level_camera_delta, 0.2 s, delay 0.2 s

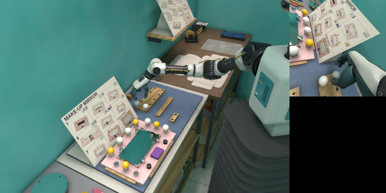R -54 895 1193, -1 100 -1, -97 -1 -26, 41, tips 15 19 125, 24 75 125, 6 74 126, -10 40 66, -22 39 59. Base. Camera 1024, -2 60 80, 100 3 0

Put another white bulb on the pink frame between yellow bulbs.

R474525533501510499499t500500500i500500500m500500500r500500500l500500499 B500500500
